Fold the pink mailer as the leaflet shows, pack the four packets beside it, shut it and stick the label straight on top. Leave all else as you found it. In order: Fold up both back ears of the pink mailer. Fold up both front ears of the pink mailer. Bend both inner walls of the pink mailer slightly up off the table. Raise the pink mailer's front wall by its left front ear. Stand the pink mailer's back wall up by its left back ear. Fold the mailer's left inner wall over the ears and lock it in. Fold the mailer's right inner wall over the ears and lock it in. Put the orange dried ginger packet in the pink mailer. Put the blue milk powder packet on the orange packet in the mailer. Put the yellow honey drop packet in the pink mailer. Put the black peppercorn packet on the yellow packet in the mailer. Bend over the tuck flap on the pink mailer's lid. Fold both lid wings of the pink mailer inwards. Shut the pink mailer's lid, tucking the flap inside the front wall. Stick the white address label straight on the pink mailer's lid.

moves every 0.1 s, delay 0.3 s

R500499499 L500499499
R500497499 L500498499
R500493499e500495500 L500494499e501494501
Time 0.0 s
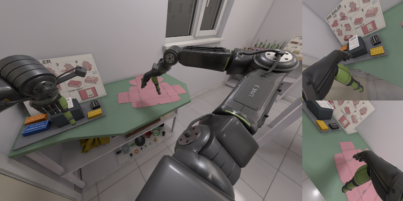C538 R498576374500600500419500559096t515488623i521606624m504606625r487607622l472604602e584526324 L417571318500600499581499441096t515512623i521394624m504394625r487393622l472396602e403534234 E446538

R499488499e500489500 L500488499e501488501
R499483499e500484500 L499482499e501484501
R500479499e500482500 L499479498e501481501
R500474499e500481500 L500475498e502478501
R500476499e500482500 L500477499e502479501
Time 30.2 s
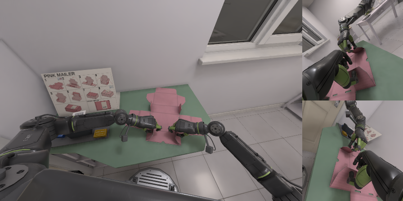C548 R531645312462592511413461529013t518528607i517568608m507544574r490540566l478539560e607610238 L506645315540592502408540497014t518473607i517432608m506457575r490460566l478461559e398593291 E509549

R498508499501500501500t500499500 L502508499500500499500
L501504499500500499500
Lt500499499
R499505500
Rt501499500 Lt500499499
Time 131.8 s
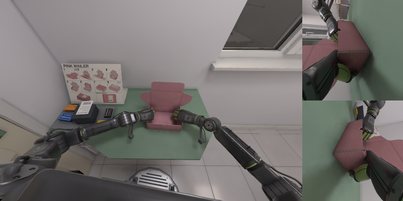C548 R548649345498577564403484516014t513540622i521569624m504570624r488570621l473572609e607609247 L496650349509570571401510504004t515466623i519448624m505446625r487445622l472443609e402604284 E509549

R500514501505497498500t502508497i500497499m500498499r500499500
R499515502506497497500t500499500i500501500m500501500r500501500l500501500
R499515502508497497500t499498500i500502500m500502500r500502500l500499500
R498516502508498497500l500498500
R498517502507498497500r500499500l500498500
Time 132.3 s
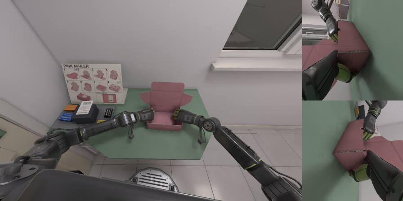C548 R548649346500575566402487515015t514539622i521569624m504570624r488570621l473573609e607609247 L496650349509570571401509504004t515466623i519448624m505446625r487445622l472443609e402604285 E509549

R498517501507498497500m500499500r500496500
Rt500502499i500499500m500496500
Rt500503499i500496500m500495500
Ri500494500m500496500
Rt500504499
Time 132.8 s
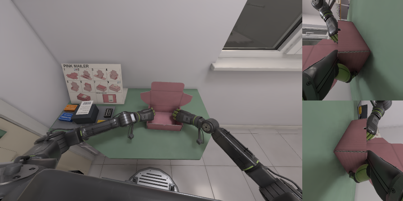C548 R548648346503570571402489514020t513536623i521571624m504571624r488569621l473571609e605611246 L496650349509570571401509504004t515466623i519448624m505446625r487445622l472443609e402604285 E509549

Rt500505499m500497500
Ri499496499m500497499
Rt500506498i499495499
Rt502503500i500497500m500499500r500496500l500495500
Rt504516494i500491498m501496499
Rt506528487i500484495m501492498
Rt506533483i499481494m501490497r500495499
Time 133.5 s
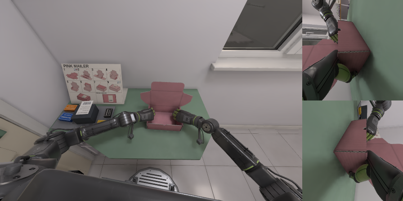C548 R547648346502570571402489513017t513535623i520568625m504568624r488567621l473570609e605611246 L496650349509570571401509504004t515466623i519448624m505446625r487445622l472443609e402604285 E509549

Rl500499500
R501516500
hold
R502516500
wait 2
R500508499499499501500t503517493i500490497m500495498r500497499
R498500498495498504500t500499500i500499500m500499500r500499500
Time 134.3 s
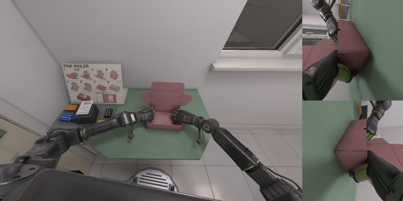C548 R548648346502570571402489513014t514537623i520567625m504567625r487566622l473566609e606610246 L496650349509570571401510504004t515466623i519448624m505446625r487445622l472443609e402604285 E509549

R494496497491496505500t500497500i500503500m500503500r500503500l500502500
R491492496488494506500t501495500i500507501m500506501r500505500l500505500
R490490496486494506500t502487500i500514500m500512500r500511500l500512500
R491490496485495505500t503480500i500520500m500514501r500512500l500513500
R493490497484495505500t504481499i501518499m500509500r500511500l500510500
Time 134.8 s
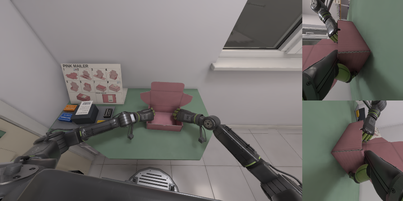C548 R546647344494580560402485511023t512530624i520569625m504569625r487568622l473567609e606608249 L496650348510570571401510504004t515466623i519448624m505446625r487445622l472443609e401604283 E509549

R496488498484495505500t503484499i501507500l500507500
R499488498484496506500t501497500i501498500l499504500
R501487497484496506500t499503501i500493501
R501487497484496505500t499506501
R501488498485497505500i500496500
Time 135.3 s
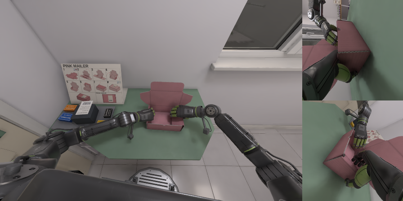C548 R543642341481593533403478507062t516507623i521587625m504581625r487581621l473583609e606604259 L496650348510570570401510505004t515466623i519448624m505446625r487445622l472443609e401604284 E509549

R500493499491498503500t500502500i500499500r501496500l500497500
R499497500497499501500t501508500i500497500m500498500r501495500l500495500
R499499499t501513499i500495500m500497500
Rr500498500
Ri500496499m500496500r500496500l500496500
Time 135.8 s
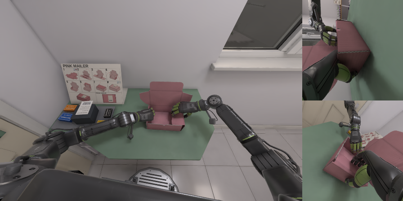C548 R543638339474596512404473507055t515511624i521581625m504580625r488579622l472581609e604601265 L496650348511570570401510505004t515466623i519448624m505446625r487445622l473443609e401604283 E509549

Rt501505500i500497500m500496500r500495500l500495500
Rt501503500r500495500l500495500
Ri500498500m500498500
R502500500t501515497i500493499m500496499
R504501500t503529492i499486497m500493498r500499500
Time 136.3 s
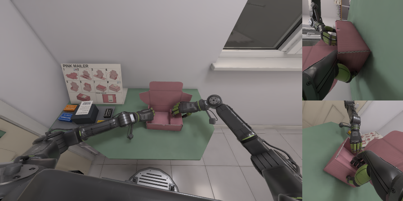C548 R543638339474596512404473507041t515519624i521576625m504575625r488573622l472575609e604601265 L496650348511570571401511505004t515466623i519448624m505447625r487445622l473443609e401604283 E509549

R503506501505502498500t504536487i499482495m500491497
R501512501511503496500t503530489m500493498
R498514501514503495500t503528489i500486496m500491499r500494500l500494500
R495514502516503495500t503523491m500493499r500493500l500493500
R494513503516503496500i500491498m500493499r500493500l500493500
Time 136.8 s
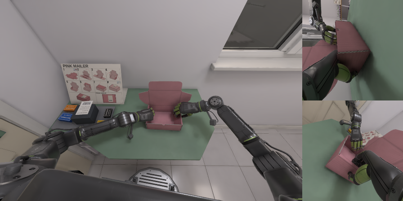C548 R545640340476596518404475508015t515534621i520563622m504566622r488571621l472573609e605601264 L495650348510570571401510505004t515466624i519449624m505447624r488446622l473444609e401604283 E509549

R495512503515503496500t503522490i500490497m500494499r500495500l500494500
R496513503515502496500t504523490e501506484
R497513504516502496500r500495498
R499513505515503497500r500494498l501496499
R500513506513503498500
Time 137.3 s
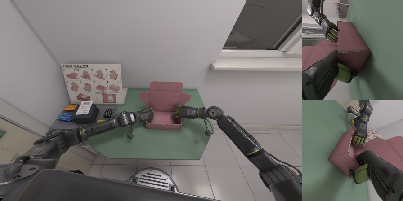C548 R546644343487586549402481507003t515540619i521558622m504560623r488563622l472566610e608605254 L495650350508570571400509503004t515467624i519450624m505448624r488446622l473444609e402604284 E509549

R502511506508504499500
R502508505503506500500
R503508505501506500500
hold
R503509505
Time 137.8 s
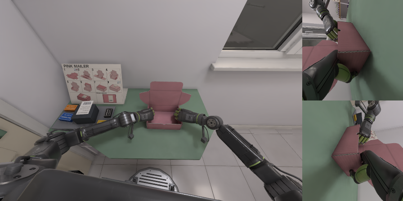C548 R547646344493576565402483510003t514541620i521558622m504561623r487563622l471567610e608608247 L496650350508570571400509502004t515467624i519450624m505448624r488446622l473444609e402605284 E509549

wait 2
R503509505
R503512505
R503515505
R503518505
R503520504t506522490r501494498l502496499
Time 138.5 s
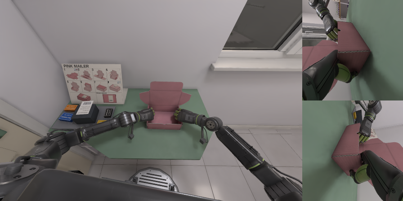C548 R547646344494575566402483511003t513541620i521558622m504561623r487564622l471567610e608608246 L496650350508570571400509502004t515467624i519450624m505448624r488446622l473444609e403605284 E509549

R503520503
R503519503
R503517502
R503517502l501497500
hold
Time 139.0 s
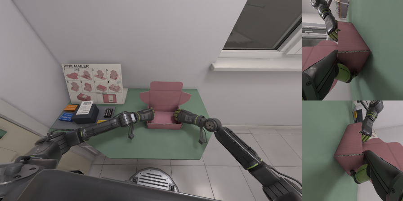C548 R547648345494574567402482511003t511541619i521558622m504561623r487564622l472568609e607609246 L496650350507570571400508502004t515467624i519450624m505448624r488446622l473444609e403605284 E509549

hold
R503515503499501498500t507518492i499491497m500494498r500495498
R502513503500501496500t503508497i500496499m500497499r500498499l500499500
R502514504502502496500t500499500i500501500m500501500r500501500l500501500
R501513504503502496500t500498500i500501500m500501500r500502500l500502500
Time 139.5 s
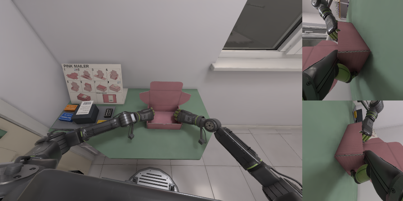C548 R547648345495573568402482511003t510542619i521558622m504562623r487565622l472568610e607609246 L496650350507570571400508502004t515467624i519450624m505448624r488446622l473444609e403605284 E509549

R501512504503501495500m500501500
R501511504504501495500
R501512503504501496500
R501512502504500497500
hold
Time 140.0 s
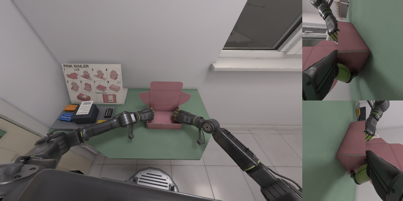C548 R547648346501570571402488513008t510539619i521560623m504563624r487567622l472570610e606610245 L496650350507570571400508502004t515467624i519450624m505448624r488446622l473444609e403605284 E509549

Rt500501500
Ri501500499
Rt501502500
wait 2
Rt501494501i500506501m500506500r500506500l500505500 Lt503471489i500513494m500506497
Rt503487503i499509502m500507501 Lt501490497i500504498m500502499r500501500
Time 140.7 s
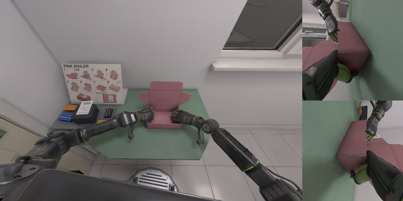C548 R547648346502570572401489513008t510539620i522560622m504563624r487567622l472570610e605611245 L496650349507570571400508502004t515467624i519450624m505448624r488446622l473444609e403605284 E509549

Rt505483505i499509503r500504500l501503500 Lt500501500i501499500m500499500r500499500l500499500
Rt503489503m500503501 Lt501502499i502497500m500496500r500496500l500496500
Rt502495502 Lt500503499i500494500m500494500r500494500l500494500
Ri500501500 Lt501511499i500482501m500487500r500484500l500488501
Ri500501500 Lt501511500i501483502m500486501
Rt500499500 Lt501507500i502487501m500488501l500490500
